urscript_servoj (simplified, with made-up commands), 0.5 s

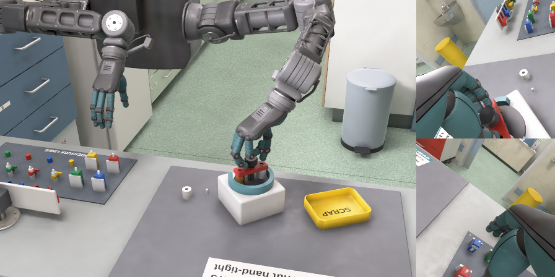R joints 107 11 -93 107 -111 90 -83, 451 90 177, 0 0 -100, 100 0 0, 96, tips 15 -12 123, 21 106 124, 4 106 125, -13 107 122. L joints -38 108 32 85 133 -59 -54, 538 466 145, 0 1 -100, -66 75 1, 36, tips 15 -21 124, 24 -72 125, 6 -72 125, -10 -40 66. Torso joints 274. Camera 1470 642 753, -83 -25 -50, -27 96 -3
right: servoj([1.8604, 0.1857, -1.6152, 1.8724, -1.9384, 1.5716, -1.4470])
right: rq_move(0)
right: set_thumb([0.015, -0.012, 0.123])
right: set_index([0.021, 0.106, 0.124])
right: set_middle([0.004, 0.106, 0.125])
right: set_ring([-0.013, 0.107, 0.122])
left: servoj([-0.6610, 1.8775, 0.5529, 1.4905, 2.3265, -1.0342, -0.9387])
left: rq_move(159)
left: set_thumb([0.015, -0.021, 0.124])
left: set_index([0.024, -0.072, 0.125])
left: set_middle([0.006, -0.072, 0.125])
left: set_ring([-0.010, -0.040, 0.066])
set_torso([0.274])

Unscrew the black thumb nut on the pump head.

left: servoj([-1.1082, 2.2502, 0.7842, 0.9221, 2.6098, -1.7479, -2.0679])
left: rq_move(180)
left: set_thumb([0.015, -0.026, 0.124])
left: set_index([0.024, -0.068, 0.125])
left: set_middle([0.007, -0.068, 0.125])
